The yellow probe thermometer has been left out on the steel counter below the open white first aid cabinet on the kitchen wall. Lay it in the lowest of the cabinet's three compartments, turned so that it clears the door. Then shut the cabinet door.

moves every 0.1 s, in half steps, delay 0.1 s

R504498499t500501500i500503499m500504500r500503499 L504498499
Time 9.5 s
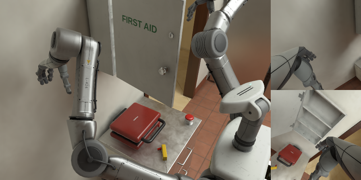C537 R578603523500600500418500557104t509490633i525612635m507613635r489613631e569598446 L427629427500600500582500443104t509510633i525388635m506387635r489387631e466642355

Rt501509501i501508497m500512498r498513496
Rt503520503i501508497m500512498
R502500498t506536503i501508497m500510498
Rt506536500i500508496 L502498498
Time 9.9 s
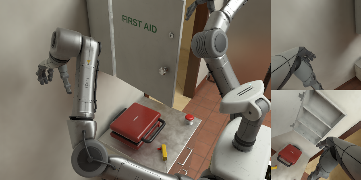C537 R578603523500600500418500557102t511504635i526620632m507624634r487625628e569598447 L428628427500600500582500443104t509510633i525388635m506387635r489387631e466642355

Rt506535496i500507496
Rt506534492i500507497
Rt505526492i501506497
Rt503517494i501507496
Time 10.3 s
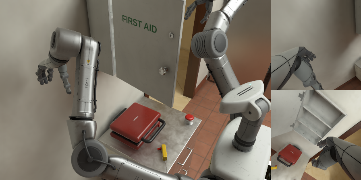C537 R578603523500600500418500557061t519549631i526626629m507627633r487626627e569598446 L427628427500600500582500443104t509510633i525388635m506387635r489387631e466642355

hold
hold
hold
hold
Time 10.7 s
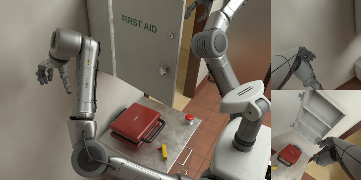C537 R578603523500600500418500557052t521561627i526630627m507627633r487626627e569598446 L427628427500600500582500443104t509510633i525388635m506387635r489387631e466642355

R507498497
hold
hold
hold
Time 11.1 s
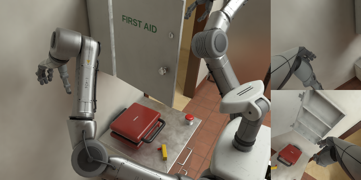C537 R579603522500600500418500557051t521561627i526630627m507627633r487626627e569598446 L427628427500600500582500443104t509510633i525388635m506387635r489387631e466642355

R506500501500500498500
R512508511500504490500e501500506
R521518525498506479500e496504518
R534530542498510469500e486514538
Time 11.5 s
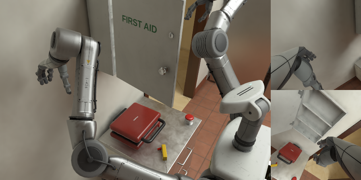C537 R580604524505600500419505558051t521561627i526630627m507627633r487626627e569598447 L427628427500600500582500443104t509510633i525388635m506387635r489387631e466642355

R543540556498512461500e479524553
R550548566497512456500
R555554571497510454500
R557556571495508454500
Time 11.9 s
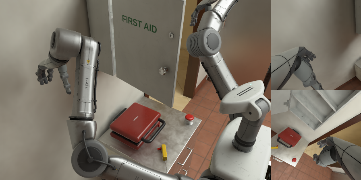C537 R590613536533594495429529564052t521561627i526630627m507627633r487626627e566601456 L427629427500600500582500443104t509510633i525388635m506387635r489387631e466642355

R557556569493508454500
R556558567492506449500e471554570
R550558566491506445500e467564569
R541556560490504441500
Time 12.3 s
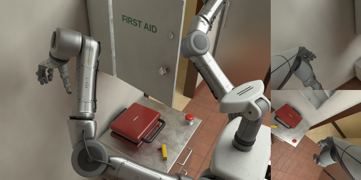C537 R603625551564576487447555565052t521561627i526630627m507627633r487626627e562611472 L428628427500600500582500443104t509510633i525388635m506387635r489387631e466642355

R534554554489502436500
R526548544487500436500
R519544535485500436500
R515540526483500437500e458604536
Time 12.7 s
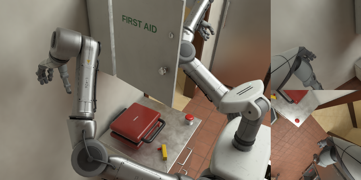C537 R611635562590538479480579559052t521561627i526630627m507627633r487626627e553628485 L427629428500600500582500443104t509510633i525388635m506387635r489387631e466642355

R512538521483500437500e461606529
R509536516483498437500
R507536514483498437500
R504534511483498437500
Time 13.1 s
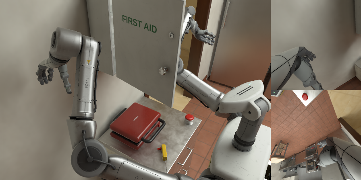C537 R614641566597491477519586547052t521561627i526630627m507627633r487626627e545650491 L428628427500600500582500443104t509510633i525388635m506387635r489387631e466642355

R502532509481500437500
R505530507481500437500e488626510
R505530505481498437500e494626501
R504528503480498439500e501628496
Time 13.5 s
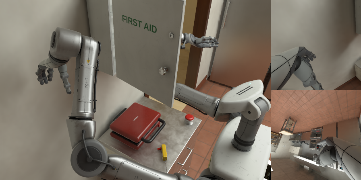C537 R614645569582446482557574535052t521561627i526630627m507627633r487626627e540677493 L427628428500600500582500443104t509510633i525388635m506387635r489387631e466642355

R502528500480500439500e513632499
R502528498480500439500e521630496
R502528500481498437500e530632492
R502524498481498437500
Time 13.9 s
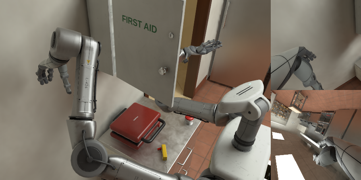C537 R613650570549413493585546527052t521561627i526630627m507627633r487626627e542703492 L427628427500600500582500443104t509510633i525388635m506387635r489387631e466642355

R501526496480500439500
R501524494480500439500
R499524494480500439500
R497524493480500439500
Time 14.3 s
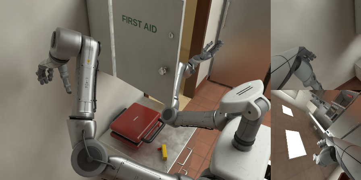C537 R611654571505400508597507523052t521561627i526630627m507627633r487626627e553731490 L427628428500600500582500443104t509510633i525388635m506387635r489387631e466642355

R495524493480500439500
R491524492478500438500
R490524490480500441500e624594483
R486526487480498441500e637584482
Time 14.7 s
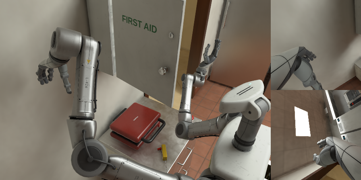C537 R607660571462410523591468525052t521561627i526630627m507627633r487626627e575755487 L428628428500600500582500443104t509510633i525388635m506387635r489387631e466642355

R481528486480498441500
R475530484480500441500
R471532482482500441500
R464540478482498441500
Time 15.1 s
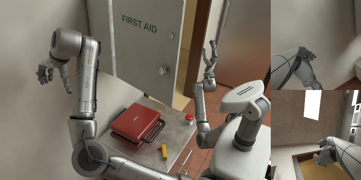C537 R600667569429439535570437533052t521561627i526630627m507627633r487626627e606771483 L428628428500600500582500443104t509510633i525388635m506387635r489387631e466642355

R456546475480498441500
R449554471481498443500
R444560466483498445500
R440566463484498448500
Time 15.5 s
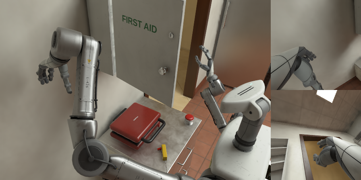C537 R590680565411478540540420544052t521561627i526630627m507627633r487626627e644772478 L428628428500600500582500443104t509510633i525388635m506387635r489387631e467642355

R439570459486498452500
R442572457489496457500
R444574454490494459500
R447574452492494460500
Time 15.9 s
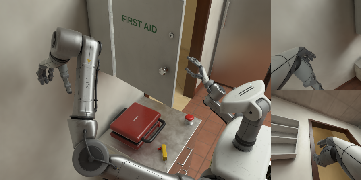C537 R577697557409513540512416553052t521561627i526630627m507627633r487626627e671762476 L428628428500600500582500443104t509510633i525388635m506387635r489387631e467642355

R451576451494492460500e568430525
R456578448496490462500e559428529
R460578447498490463500e548428533
R464578446500488463500e539430537
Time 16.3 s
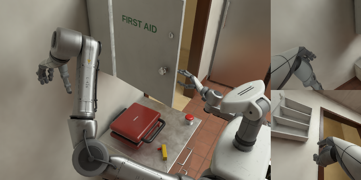C537 R566715547414539534486419557052t521561627i526630627m507627633r487626627e685750479 L428628428500600500582500443104t509510633i525388635m506387635r489387631e466642355

R469578442500484461500e532428541
R476578440502480462500e526426542
R480578439504478462500
R484578437506478462500
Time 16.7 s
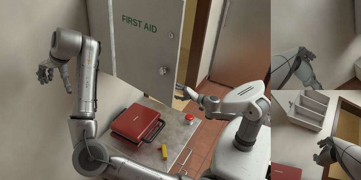C537 R560734535425561526457426552052t521561627i526630627m507627633r487626627e692736486 L428628428500600500582500443104t509510633i525388635m506387635r489387631e467642355

R487578436506476462500
R491578435508472463500
R495578434510470463500e481426559
R498576432509470465500
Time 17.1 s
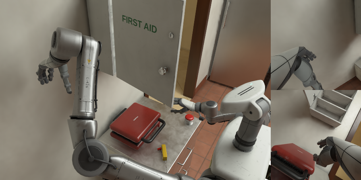C537 R558752521441579517431439538052t521561627i526630627m507627633r487626627e693722495 L428628428500600500582500443104t509510633i525388635m506387635r489387631e466642355

R500574433509470467500
R504572433510470469500
R507568436510470471500
R506558442507472475500
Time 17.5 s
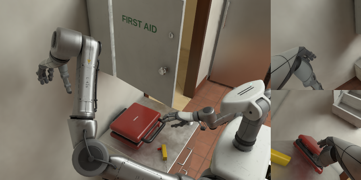C537 R559769507457589514412456517052t521561627i526630627m507627633r487626627e687712506 L428628428500600500582500443104t509510633i525388635m506387635r489387631e466642355

R504548450506476479500
R504536462505482485500
R501524474504488491500
R501510484
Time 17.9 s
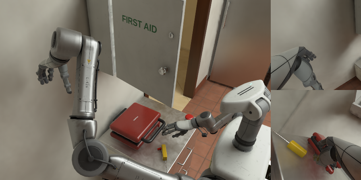C537 R560780498468594513405468501052t521561627i526630627m507627633r487626627e679709513 L428628428500600500582500443104t509510633i525388635m506387635r489387631e466642355

hold
R501498496498498500500
R500498498
R500498498500500500500
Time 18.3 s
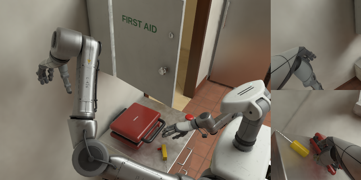C537 R560781497469594512405469499052t521561627i526630627m507627633r487626627e678709514 L428628428500600500582500443104t509510633i525388635m506387635r489387631e466642355

hold
hold
hold
hold
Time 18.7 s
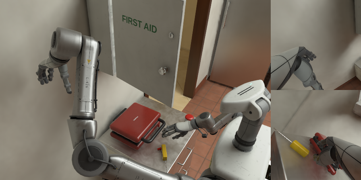C537 R560781497469594512405469499052t521561627i526630627m507627633r487626627e678709514 L428628428500600500582500443104t509510633i525388635m506387635r489387631e466642355

hold
R499498496
hold
hold
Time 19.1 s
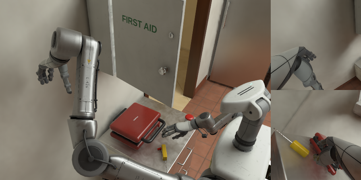C537 R560781497469594512405469499052t521561627i526630627m507627633r487626627e678709514 L428628428500600500582500443104t509510633i525388635m506387635r489387631e466642355

hold
R493510482
R485526466e473542504
R476540450e463564500
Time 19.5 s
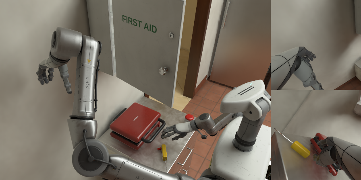C537 R559783494469594512405469499052t521561627i526630627m507627633r487626627e677711514 L428628428500600500582500443104t509510633i525388635m506387635r489387631e466642355

R470550441500498498500e461582492
R473554445e465584482
R480552459e474570480
R489542473
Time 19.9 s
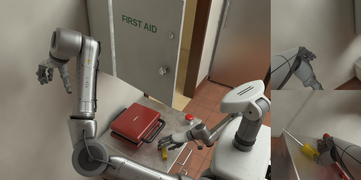C537 R553794484470595512405470499052t521561627i526630627m507627633r487626627e670727512 L427629428500600500582500443104t509510633i525388635m506387635r489387631e466642355

R495530485
R499516494
hold
hold
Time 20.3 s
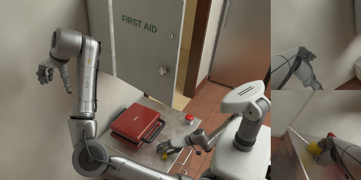C537 R552800481470595512405470498052t521561627i526630627m507627633r487626627e668735509 L428628428500600500582500443104t509510633i525388635m506387635r489387631e467642355

hold
Rt503512491i499489506m500485504
Ri500485507m500484504
Ri501485506m500484503
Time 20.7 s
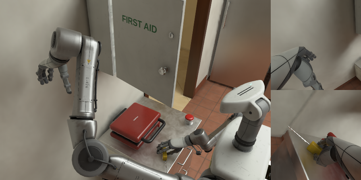C537 R552800481470595511405470498039t522567623i526624630m507619635r487626627e668735508 L428628428500600500582500443104t509510633i525388635m506387635r489387631e466642355

Rt502510491i502484506m500483502
Rt504515486i503484506m500484501
Rt505519482i503484505m500484500
Rt505520485i501484505m500484499
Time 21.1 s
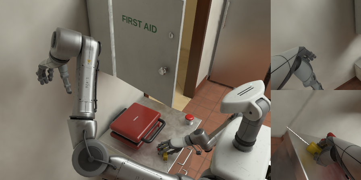C537 R552799481469595511405469499027t522566622i528616634m507602638r487626627e668735508 L428628427500600500582500443104t509510633i525388635m506387635r489387631e466642355

Rt505521484i500484504
Rt505523483i499483505
hold
hold
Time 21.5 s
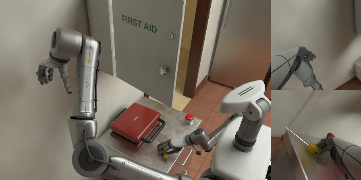C537 R552799481469594511405469499025t522566623i529615634m507601638r487626627e668734509 L428628427500600500582500443104t509510633i525388635m506387635r489387631e466642355

hold
R502486500
R505464505
R512440519
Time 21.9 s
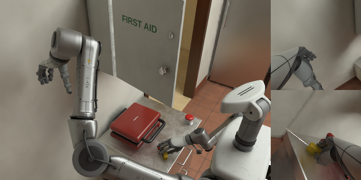C537 R552797482470595511405470499025t522566624i529614634m506601638r487626627e668733509 L428628428500600500582500443104t509510633i525388635m506387635r489387631e466642355

R522424531
R526414544e520396533
R521412554502502502500e516386530
R505414562502506502500e505396526
